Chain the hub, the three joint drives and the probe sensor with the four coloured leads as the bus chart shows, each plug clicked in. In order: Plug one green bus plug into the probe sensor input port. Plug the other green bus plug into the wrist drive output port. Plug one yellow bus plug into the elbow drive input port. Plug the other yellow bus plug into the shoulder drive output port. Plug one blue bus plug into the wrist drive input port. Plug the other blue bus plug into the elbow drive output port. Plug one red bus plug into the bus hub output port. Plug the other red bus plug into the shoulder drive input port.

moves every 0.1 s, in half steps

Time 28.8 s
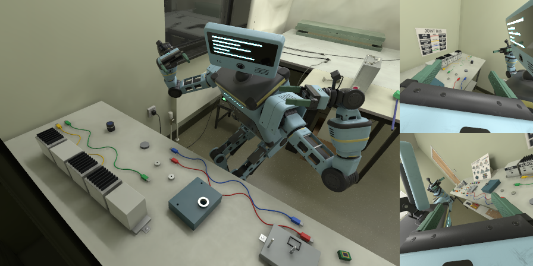C539 R482604504541508409416542466110e472671579 L580587416401507513514510598110e648654383

hold
R500494500e500490512 L502494500
R502480500e504468533 L502480500e491482495
R504462503500500502500e506446543 L504464503e487466492
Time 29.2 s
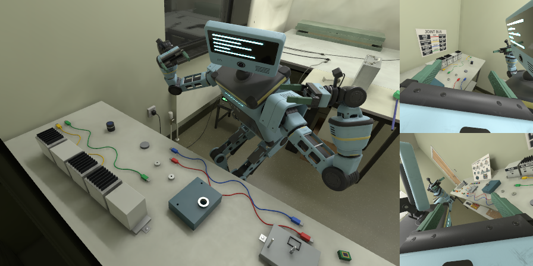C539 R482600504541508409416542466110e473668582 L581584416401507514514511598110e647652382

R502452502e507434541 L502454502e491454493
R500448500e504432533 L500448500e495448495
R498450500e505438527 L500450500e495450495
R498456500e507444523 L500456500e494456497
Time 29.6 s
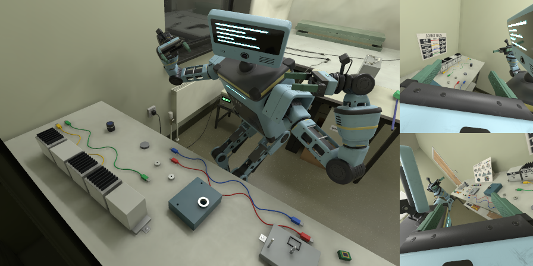C539 R482589504541508409416542465110e473653589 L581573416401507514514510598110e646641381

R498464500e509450523 L498462498e492464497
R498476500e511460524 L496474497e488476498
R498492498500500498500e510478519 Le488490496
hold
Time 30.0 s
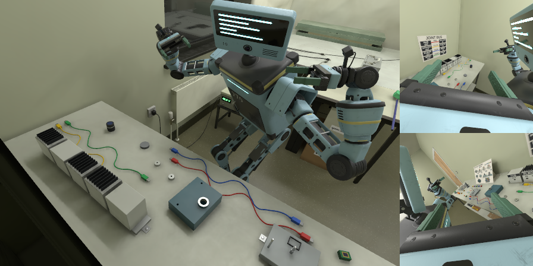C539 R482585504541508409416543466110e475644594 L580568416401507514515510598110e643635380

hold
hold
hold
hold
B507498500
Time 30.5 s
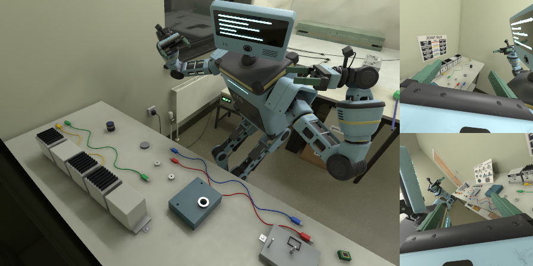C539 R482585504541508409416542465110e475644594 L580568416401507514514510598110e643635380

B517494501
R492502499 B529491502
B539488503
B548485503
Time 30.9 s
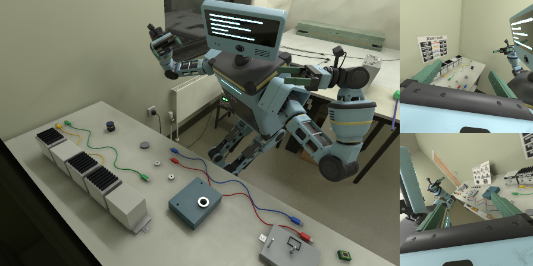C539 R471585501542508409416542465110e463644591 L570568413401507513514511598110e632635378

L496500497 B554482503
B558481503
B561481504
B561481504
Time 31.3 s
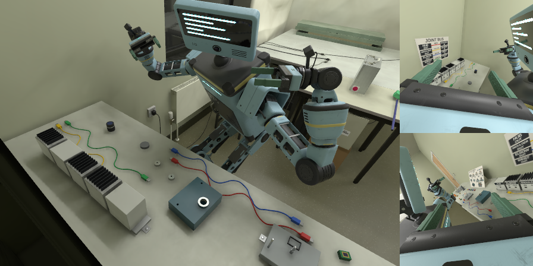C539 R444585494543508410417542464110e437644584 L544568407401507512513510599110e608635373

B558481504
B554483503
B548485503
B540487502
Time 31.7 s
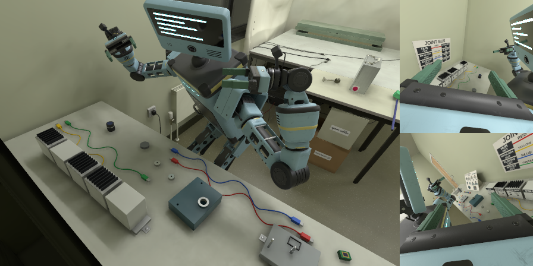C539 R419585487544508410417543463110e411644577 L520568401401507511512510599110e585635368

B530490502
B519494501
hold
hold
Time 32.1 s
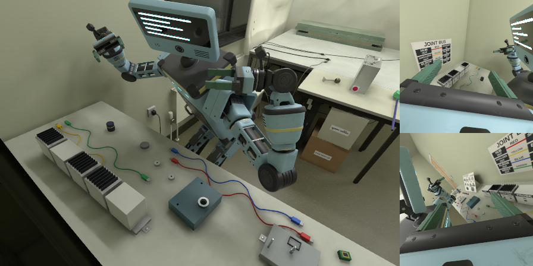C539 R410585484544508411418543463110e401644574 L511568399401507511512510599110e575635365

hold
hold
hold
hold
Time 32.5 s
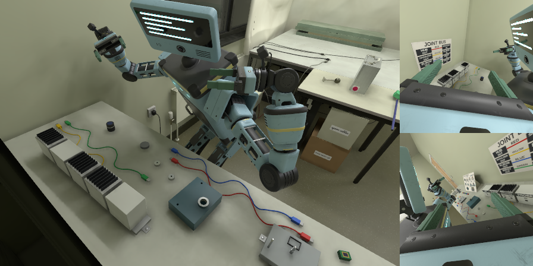C539 R411585484544508411417542463110e402644575 L512568399401507511512510599110e576635366

hold
hold
hold
R494506499504498503500 L491508495500502498500
R488512498507496507460 L479516487499506496460
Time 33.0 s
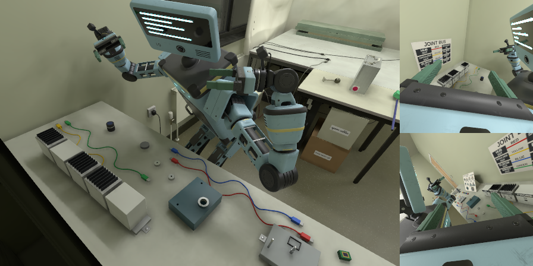C539 R410586484544509411417542463110e402644574 L511569399401507511512510599110e576636366

R478524495510494513460 L463530477497510494460
R471534494515492520460 L446544469497514492460
R463542493521490525460 L435554461495518491460
R456546494523488527460 L429560456493520489461
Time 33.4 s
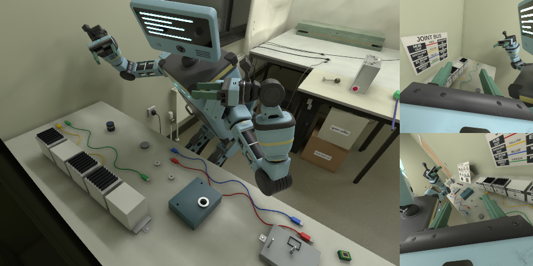C539 R404593483547525416414534462066e399640571 L500578392403514522523512596057e573643367

R454548494525488527467 L425562454496520487500
R454548494525488527500 L425564454496520487500
R454548494523488527500 L426564452493520489500
R454548494522490529500 L428562452494518487500
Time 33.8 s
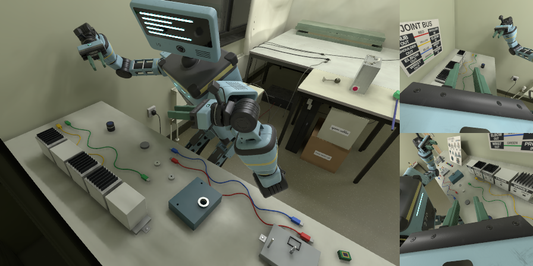C539 R394603482548549427412523458033e396634565 L484592382410523536540513591033e572645367

R454546494524490529500 L431560457494518487500
R454544496525488527500e491458489 L436558463492516485500
R454544496523488527500e492450497 L447554477488510480500
R454544498523490527500e494452497 L459546491487506478500e506426487
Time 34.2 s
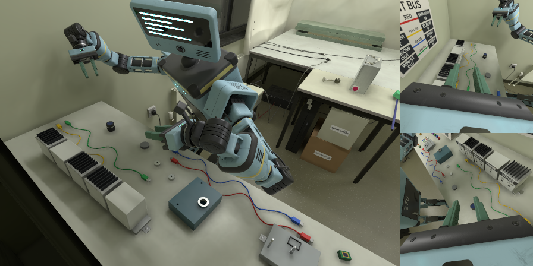C539 R385612481542568440412514454033e394626561 L471603375418534545552513585033e572633364

R454542498523490527500e495454493 L473540503485500476500e495442489
R454540498521490527500e497458492 L485538510483496474500e479474487
R454540496521490527500e499462490 L488536515481496473500e460496485
R452542496523490527500e498462484 L487538519480496471500
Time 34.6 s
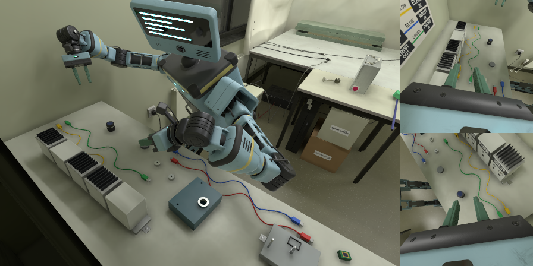C539 R374623480530585457415503447033e393616559 L465614377428557539555513583033e568627361

R450542495523488527500e497474473 L487540521478496469500
R450542495523488527500e498476471 L485540520478496467500
R448542497522488529500e499476476 L485538520480496467500
R448542497522488529500e499482474 L487538521480496469500
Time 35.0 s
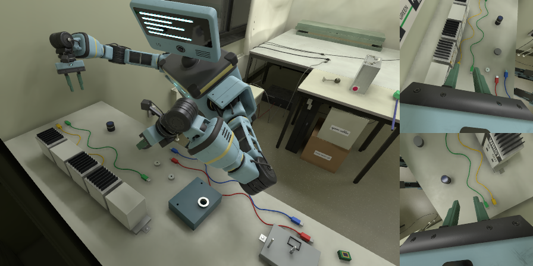C539 R363632480514596475421496439033e393610553 L461622382444578527556512582033e552628357

R450542497524488529500 L489538521478496469500
R448540495524488529500 L487538519478496469500e430490497
R450546495522488529500 L487536519480496469500e440474498
R454558496523488527500 L489536519480496469500e448466499
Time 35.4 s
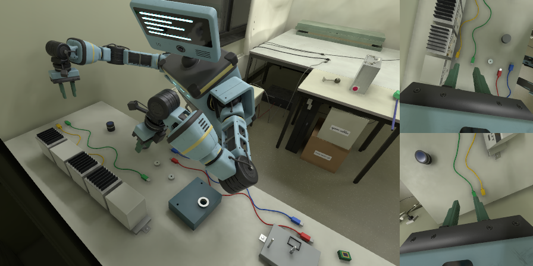C539 R351642479494600493429491430033e392609546 L459631386463592511556512582033e537625356

R458572498523488527500 L489536521480496469500e443464503
R462584499520490529500 L487536521480498469500e441460506
R468588498519490527500 L487536521480498467500e438458510
R474582499517490522500 L489536519480496469500e440456514
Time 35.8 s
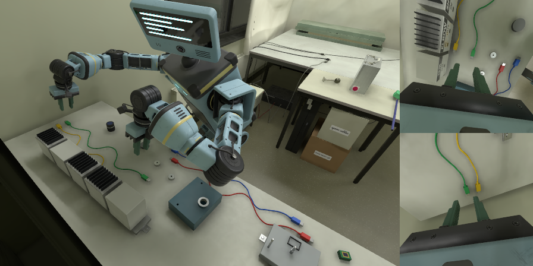C539 R343659479474596508437489423033e392615542 L456639390487599495557511581033e524617357

R480562497514492516500 L489544519480496471500e441466516
R488538498509496509500 L489556519482496471500e443470519
R494520499503498504500 L489574519483498474500e445476521
L490586517483498476500e449476521
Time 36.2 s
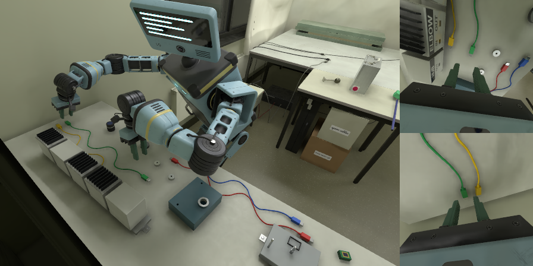C539 R340669478466593513441490420033e392619540 L454651395509598481558511581033e512610361

R500500500500500502500e500498502 L492586515487498478500e450480524
L494574511490498483500e454480524
L497554508491498489500e467484518
L497528506495500495500e480490512
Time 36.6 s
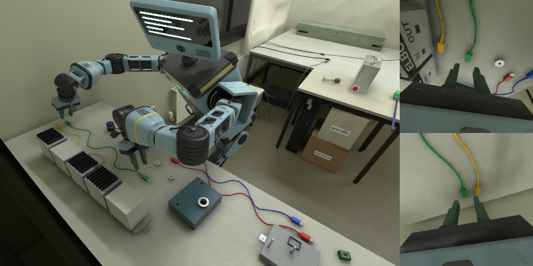C539 R340669478465593513442490420033e392618540 L452667397523593472558510581033e502606366

L498512502498500498500e491496505
Le496498501
L500502500
hold
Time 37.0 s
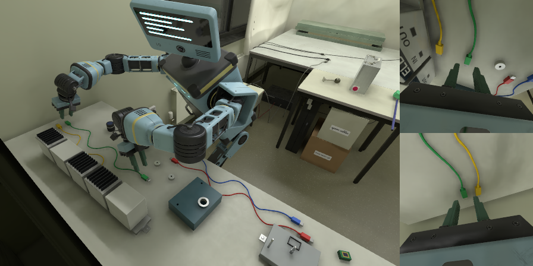C539 R340669478465593513441490420033e392619540 L452669397524593471558510581033e501606367

R500500502500500500497 L500500502500500500497
R499508504 L502506500
R495520505 L502516498500502500500
R491534509 L505528495
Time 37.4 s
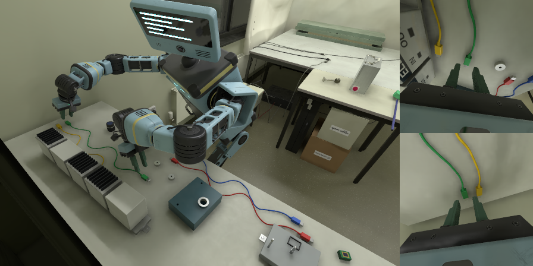C539 R340671479465593513441490420030e392620541 L452671397523593471558510581030e501606367

R489544511 L507538493500504500500
R489546511 L507540491
R489540509 L507536491
R491528505 L507526493
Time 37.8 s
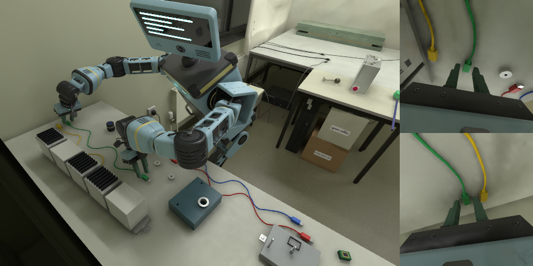C539 R337680481465593513441490420030e393624542 L454679396523593471560510580030e502611366

R494514503 L505514495
L502506498
R500502500
hold
